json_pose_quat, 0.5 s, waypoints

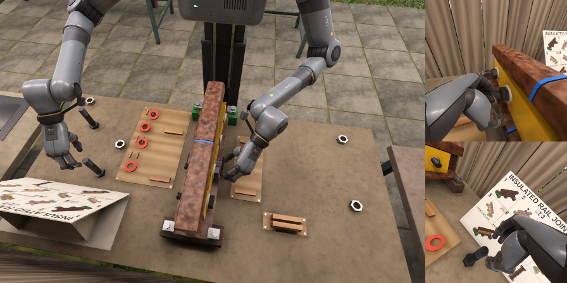R 584 -412 149, 1 0 -100, 97 26 1, 41, tips 17 18 123, 26 76 124, 6 75 125, -13 40 67. L 531 85 113, 2 -61 -79, -100 -1 -1, 34, tips 17 -21 124, 26 -71 124, 6 -73 125, -13 -40 67. Base. Camera 840 86 795, -51 -8 -86, -15 99 0
{"right": {"position": [0.584, -0.412, 0.149], "rotation": [0.005, 0.608, 0.794, 0.004], "gripper": 0.041, "thumb": [0.017, 0.018, 0.123], "index": [0.026, 0.076, 0.124], "middle": [0.006, 0.075, 0.125], "ring": [-0.013, 0.040, 0.067]}, "left": {"position": [0.531, 0.085, 0.113], "rotation": [0.221, 0.672, -0.668, 0.233], "gripper": 0.034, "thumb": [0.017, -0.021, 0.124], "index": [0.026, -0.071, 0.124], "middle": [0.006, -0.073, 0.125], "ring": [-0.013, -0.040, 0.067]}, "base": [0.000, 0.000, 0.000]}

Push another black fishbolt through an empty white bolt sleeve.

{"right": {"position": [0.580, -0.411, 0.132], "rotation": [0.004, 0.608, 0.794, 0.005], "gripper": 0.031, "thumb": [0.017, 0.023, 0.123], "index": [0.026, 0.072, 0.124], "middle": [0.006, 0.068, 0.124]}, "left": {"position": [0.530, 0.098, 0.121], "rotation": [0.224, 0.668, -0.670, 0.232], "gripper": 0.036, "thumb": [0.017, -0.020, 0.124], "index": [0.026, -0.074, 0.125], "middle": [0.006, -0.072, 0.125], "ring": [-0.013, -0.041, 0.066]}, "base": [0.000, 0.000, -0.003]}
